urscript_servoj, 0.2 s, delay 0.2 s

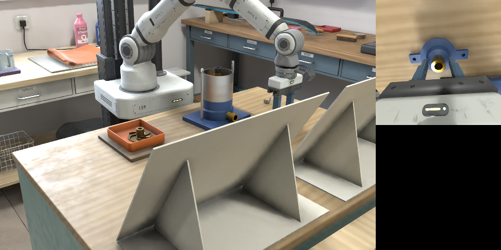R joints -20 43 79 0 58 12, 653 221 53, 0 0 -100, 14 -99 0, 49. Torso joints 483. Camera 1540 -668 532, -79 48 -39, 52 85 0
servoj([-0.3565, 0.7479, 1.3813, -0.0014, 1.0157, 0.2135])
rq_move(141)
set_torso([0.483])

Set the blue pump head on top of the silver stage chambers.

servoj([-0.3566, 0.7477, 1.3791, -0.0014, 1.0186, 0.2093])
rq_move(208)
